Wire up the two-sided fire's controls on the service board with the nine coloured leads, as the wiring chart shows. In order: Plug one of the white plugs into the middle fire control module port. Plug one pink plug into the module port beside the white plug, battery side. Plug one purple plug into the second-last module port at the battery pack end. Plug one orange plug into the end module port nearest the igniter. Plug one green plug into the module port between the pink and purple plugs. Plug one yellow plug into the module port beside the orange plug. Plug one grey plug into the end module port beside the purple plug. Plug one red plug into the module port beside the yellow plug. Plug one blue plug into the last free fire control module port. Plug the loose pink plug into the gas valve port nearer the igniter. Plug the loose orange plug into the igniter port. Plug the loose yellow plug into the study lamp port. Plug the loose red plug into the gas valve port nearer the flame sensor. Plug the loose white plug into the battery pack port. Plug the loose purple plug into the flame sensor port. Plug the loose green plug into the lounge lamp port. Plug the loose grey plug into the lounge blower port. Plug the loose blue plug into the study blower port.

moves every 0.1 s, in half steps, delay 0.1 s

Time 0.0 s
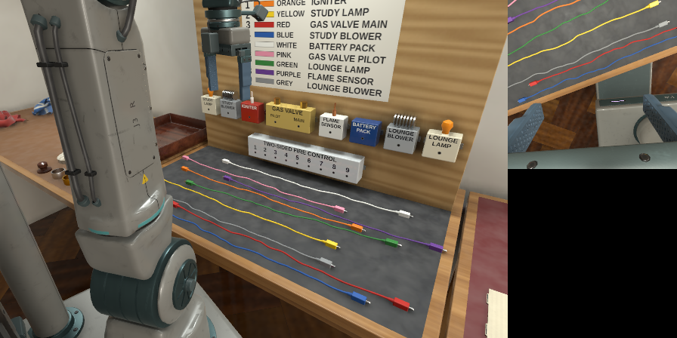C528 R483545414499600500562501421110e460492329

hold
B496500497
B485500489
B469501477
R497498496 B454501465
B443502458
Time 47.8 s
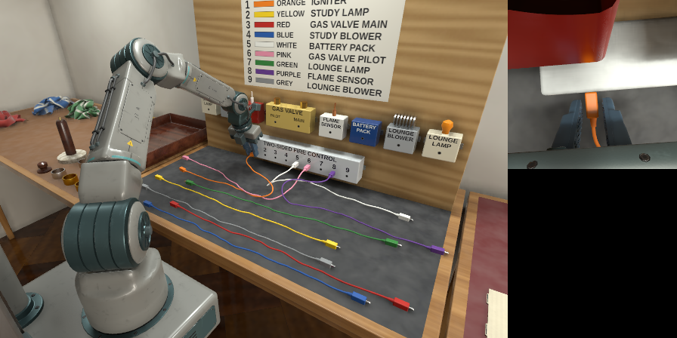C528 R493624510522593531582500443022e434532428

hold
hold
R492478489500496500500
R482454481500490500500
R472444474500478500500
R466456473499466502500
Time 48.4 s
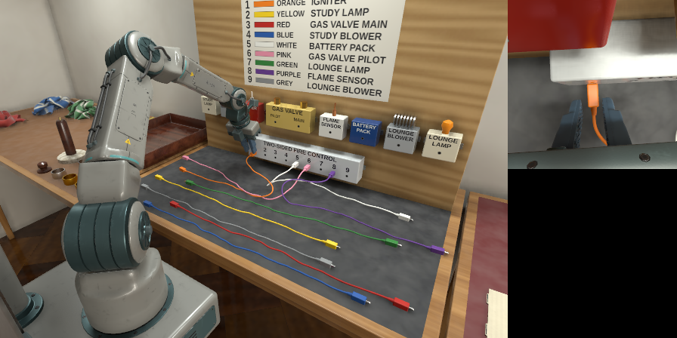C528 R491618508520592532585500447022e434528425

R463470472499458502500
R459476470500458500500
R455484468500458500500
R450490470500458500500e509466462
R450494470500458500500
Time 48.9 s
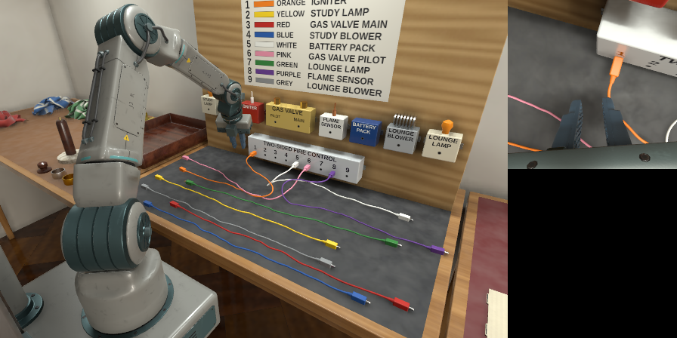C528 R481612500508593537598500479022e437515413

R445498472499458502500
R445500472497458501500
R446502473497460501500
R445504476500458500500
R445506476500458500500
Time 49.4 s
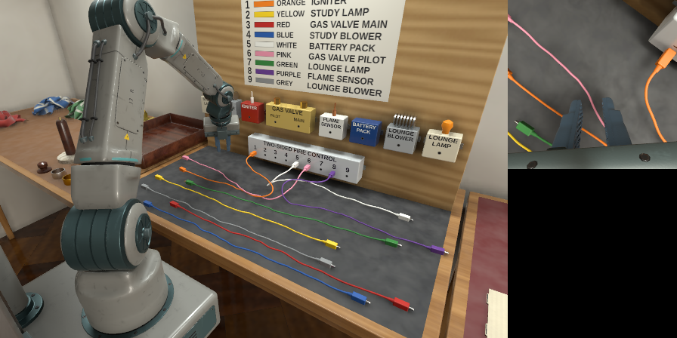C528 R467612493494593537599500515022e440509405

R445508476500458500500
R445508476499460502500
R445512476499460502500
R448516478500458500500
R449522476500458500500
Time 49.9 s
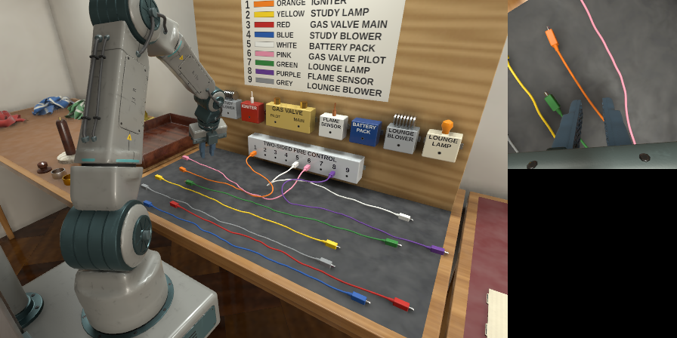C528 R453614487482593533587500550022e442507401

R451526477499458502500
R455532479499458502500e505510513
R458538481500458500500
R465544481500458500500
R472542485500462500500
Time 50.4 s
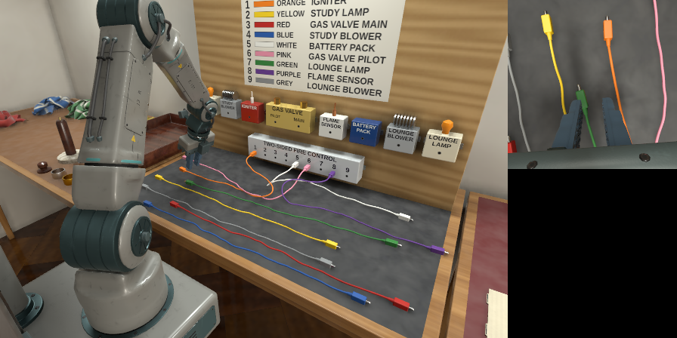C528 R442622481471593524563500578022e444508403

R483528490500476500500
R493510497500490500500
hold
hold
hold
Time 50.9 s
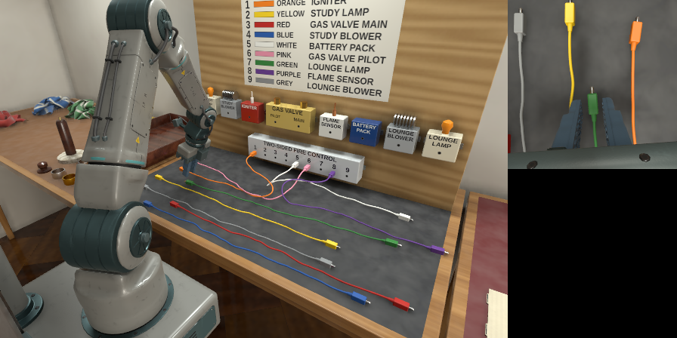C528 R439627480468593519551500586022e446511407

R500522500
R501544498500498500500
R501548498
R503534499
R500522500
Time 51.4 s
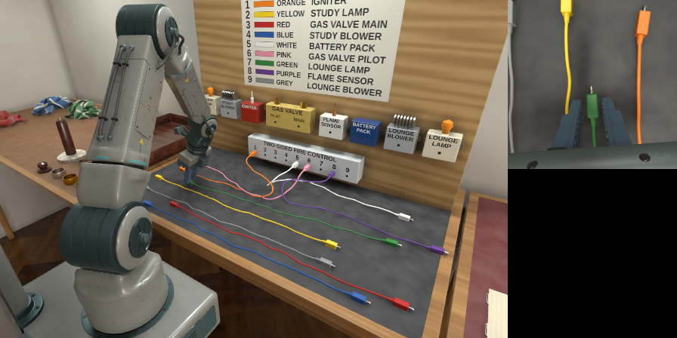C528 R439634480468593519550500587022e448514410

R500518500
R500510500
hold
hold
R500504500500500500478
hold
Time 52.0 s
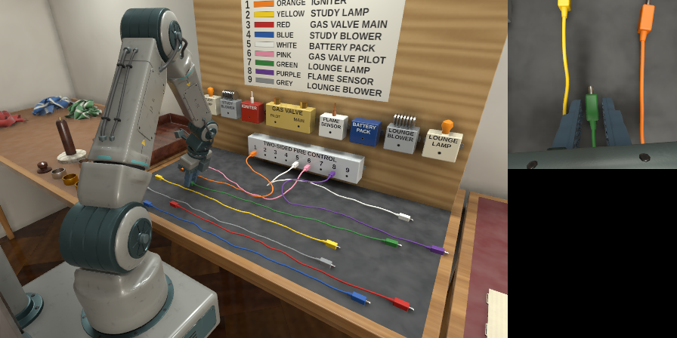C528 R439636480468593519550500587022e449515412

R502504501
hold
hold
hold
R513478500500506500500
R526452497500514500500
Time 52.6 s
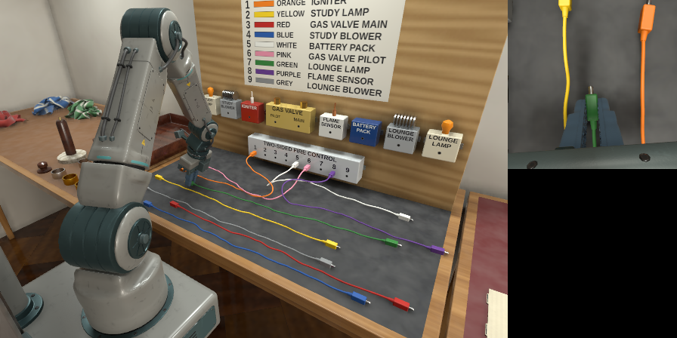C528 R439636480467593519550500587012e449516412

R542430495500526500500
R554430492500536500500
R567436494500540500500
R574444493500542500500e491474463
R581454491500542500500
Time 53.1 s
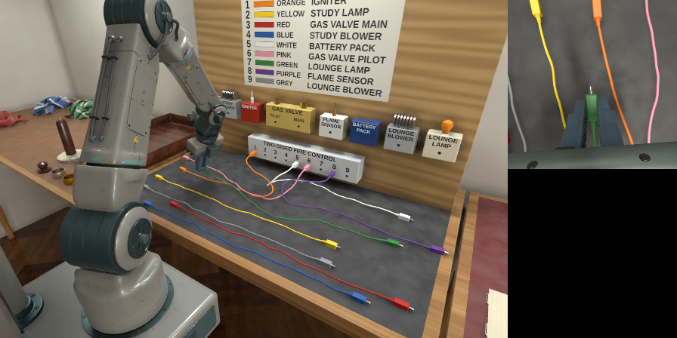C528 R452621478473593527571500570012e448508402

R585462489498540499500
R591472485498540499500
R592478483500540500500
R591486480500542500500
R592490479501542498500
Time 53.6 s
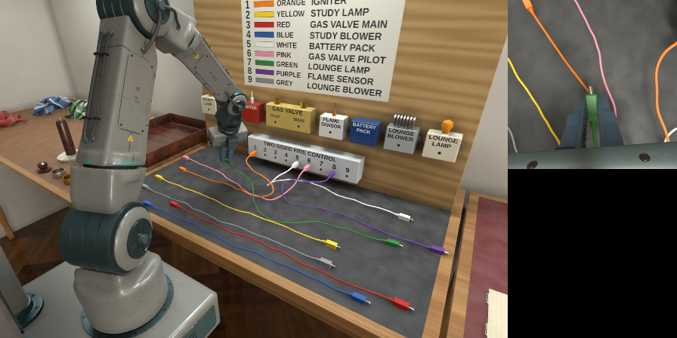C528 R474613475484593534591501541012e449504395

R592494477501540498500
R593496475500540500500
R593500475500540500500
R593502475500540500500e510508511
R592504477498540499500e510512516
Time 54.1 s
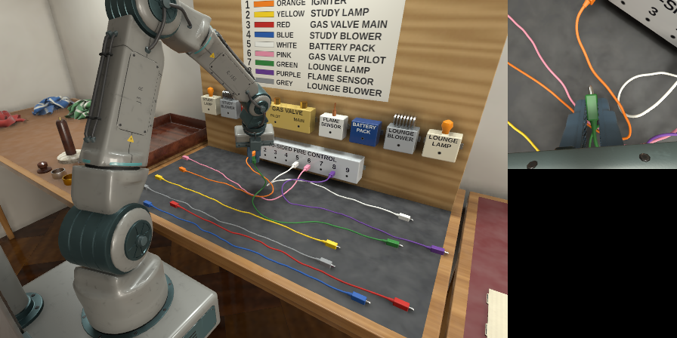C528 R497612470497593538600500506012e453504394

R592506479498542499500e516514518
R593512479501542498500e521516521
R594516482501542498500
R592520488500540500500
R590524496500540500500
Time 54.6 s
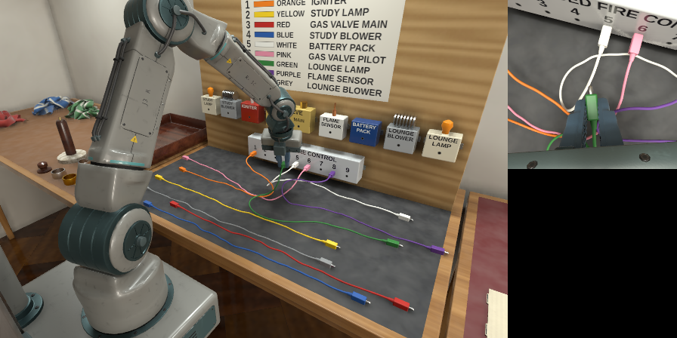C528 R521614465511593536596500470012e457508399

R588532501501540498500
R583536508501538498500
R569536512501528498500
R553534514500516500500
R531522510
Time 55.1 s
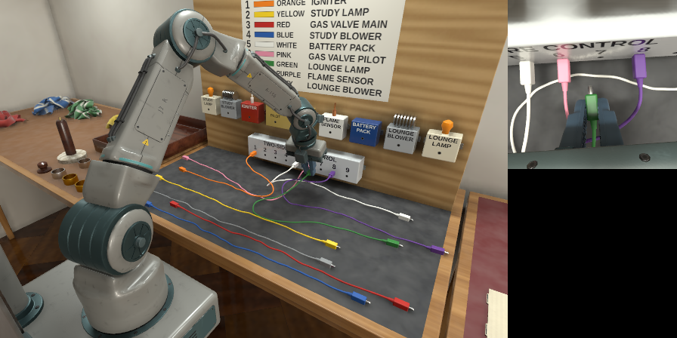C528 R541622466521593531583500444012e465518410

hold
hold
hold
hold
R509498509
R518498517
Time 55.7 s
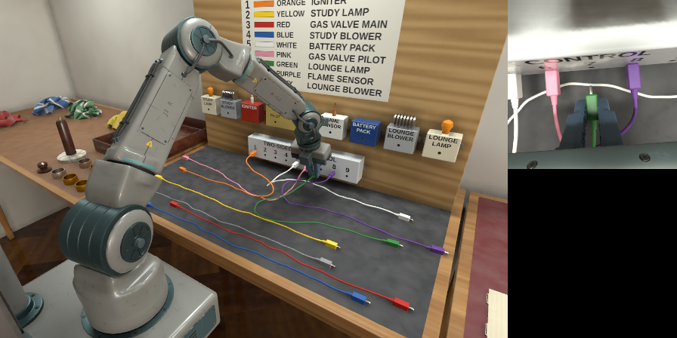C528 R543624467521593531582500443012e468522412

R521500521
R516500518
R512498517
R513498519
R516498523
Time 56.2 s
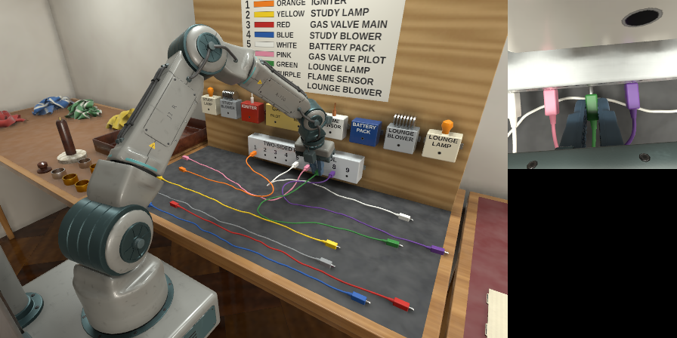C528 R547624472521593531582500443012e470526415

R519498526
R515498520
R515498520
hold
hold
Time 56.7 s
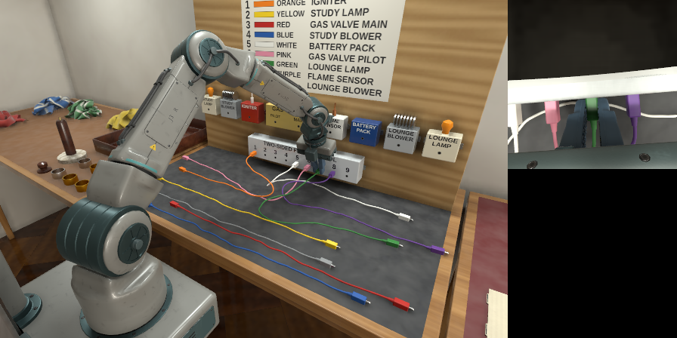C528 R548624473519594529582501442012e471528417

R507498508
R498498499
R497498496
hold
hold
R498498499500500500510
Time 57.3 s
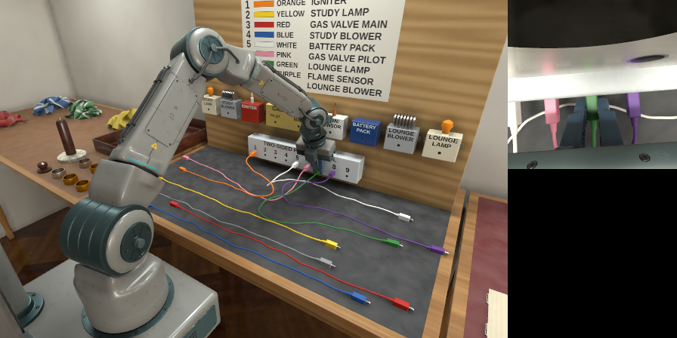C528 R548624473521593531582500443012e470526416

Re494502504
hold
hold
hold
hold
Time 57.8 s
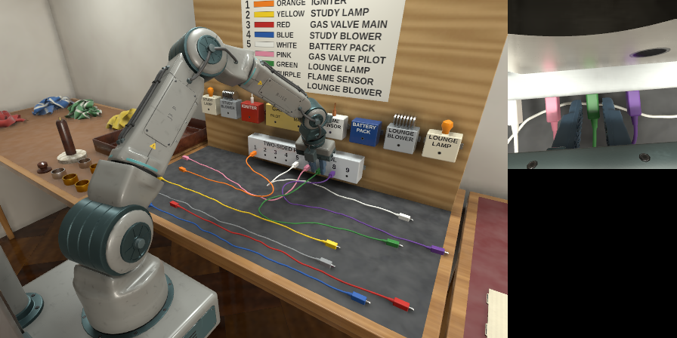C528 R548624473521593531582500443022e469527416

hold
R493476486500504500500
R488454474500508500500
R485442462501520498500
R484454453500532500500
R484466444500540500500
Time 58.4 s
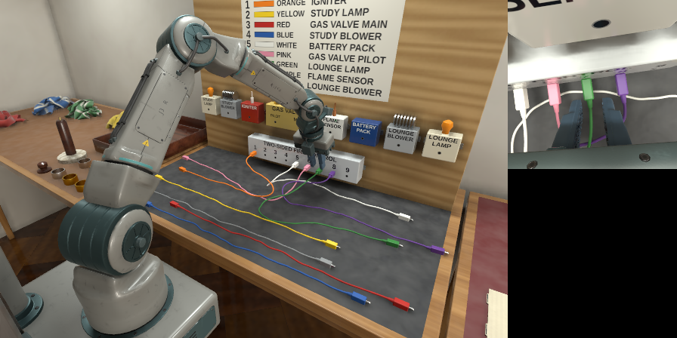C528 R546616467525593529576500435022e465521413

R485476438498540499500
R489486433498540499500
R492492432500540500500
R494496431500540500500e464492501
R495500429500540500500e466498506
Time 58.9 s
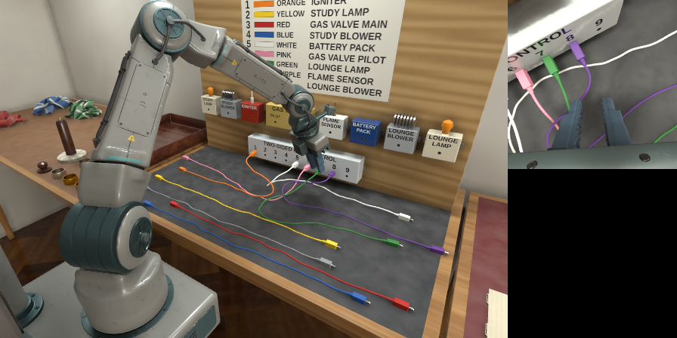C528 R543611451533592519549501413022e454515410

R495504429497540501500
R498504428499540502500
R501504428500540500500
R500506429500540500500
R500508429498540499500
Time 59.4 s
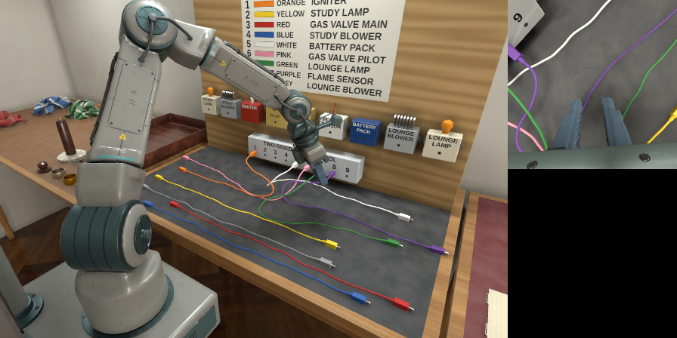C528 R543612433537593507516501401022e447514411

R500508429498540499500
R500512429500540500500
R499516431500538500500
R500522434500540500500
R499526436498540499500
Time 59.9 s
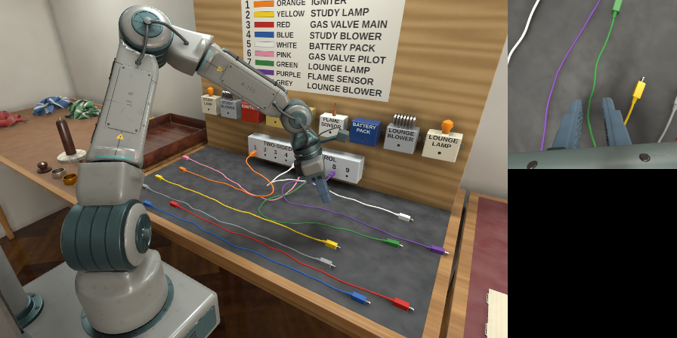C528 R543615416537593494482501402022e445517414

R498532437498540499500
R497538439500540500500e515538534
R499544446500540500500
R496546456500536500500
R497530472499524502500
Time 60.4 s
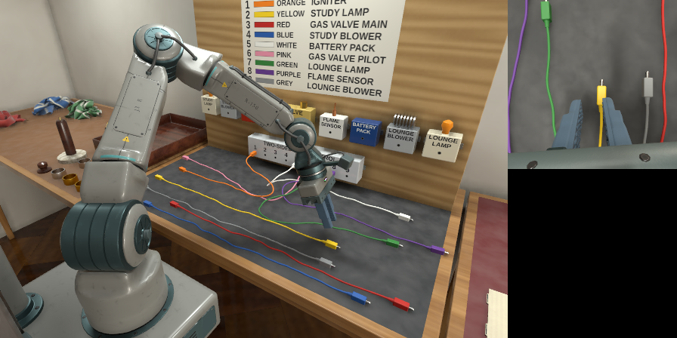C528 R542624401533593481449500414022e448525422

hold
hold
hold
hold
R504524500500498500500
R505544498500496500500
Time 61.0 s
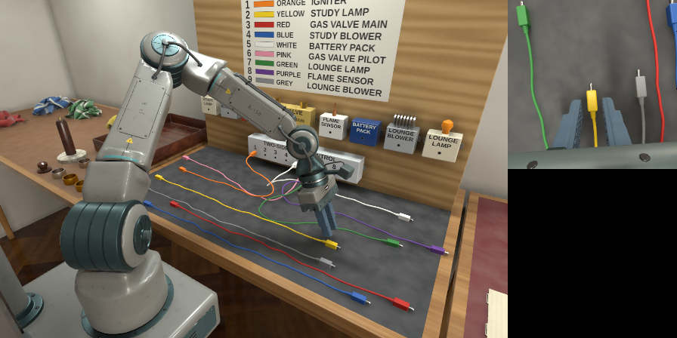C528 R542627399530593479443500418022e450529424

R505548498
R503534499
R500524500
R500518500
hold
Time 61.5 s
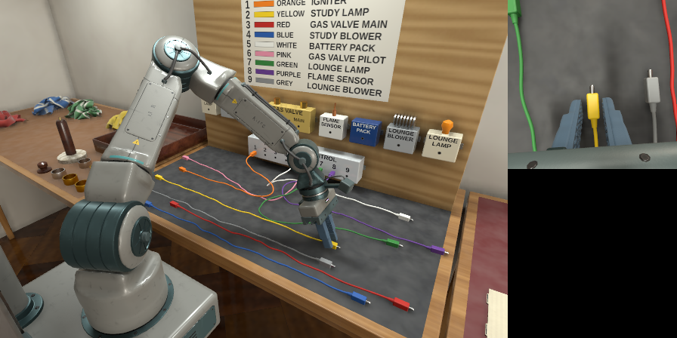C528 R543636398531593479444500417022e455531425

hold
hold
R500504500500500500478
hold
hold
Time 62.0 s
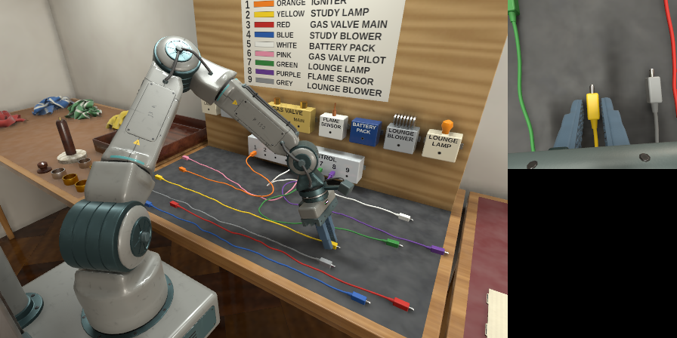C528 R543637398531593479444500417012e455531425

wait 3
R493478510499492502500
R486452525499484502500
R480428544500474500500
R475424559500466500500e435456474
R470430574500460500500
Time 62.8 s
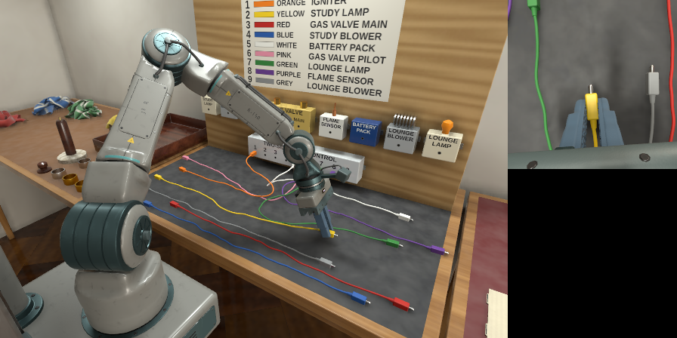C528 R541629403533593482452500412012e449526422

R468440582500458500500
R463454589500458500500
R460464592500458500500
R453474595500458500500
R453482597500458500500
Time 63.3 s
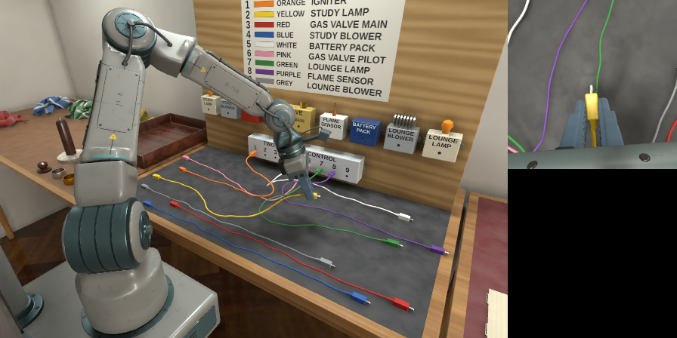C528 R532615423537593495487500401012e435517415

R451488596500458500500
R447494595500458500500e475492488
R445496596502456501500e480494491
R445500596502458501500e485496493
R445502594502458501500
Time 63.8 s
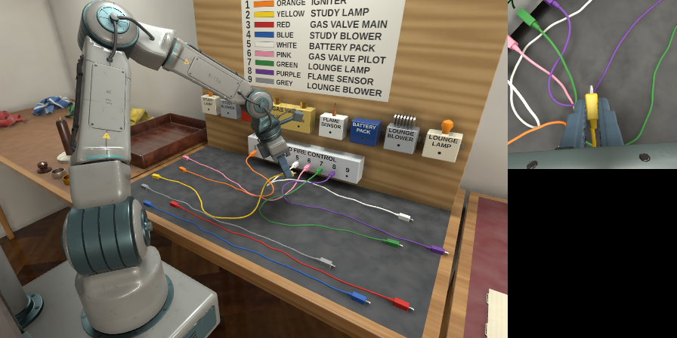C528 R518612447537593508524500403012e427514411

R445506594500458500500
R449510595500458500500
R453516597500458500500
R459520598502458501500
R462526597502458501500
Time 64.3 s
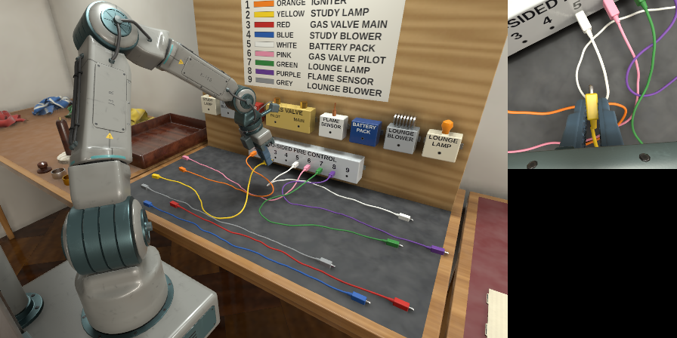C528 R505614471531593521557499418012e427515412

R471532595500458500500
R480538590500462500500e530538540
R491538577502474501500e525542540
R497536558502486501500
R500522533502494501500
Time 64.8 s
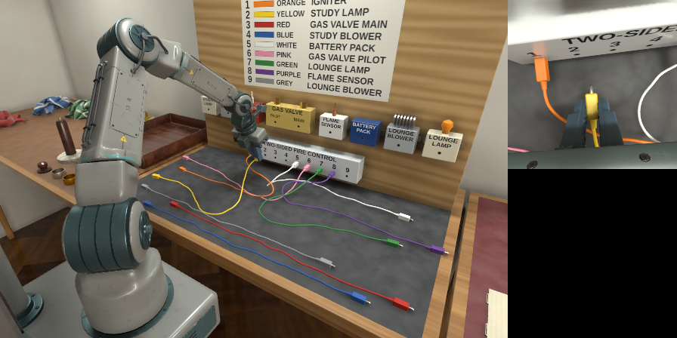C528 R498622494523593530580500440012e434523421

hold
R500498500500500500500
hold
hold
R512500508
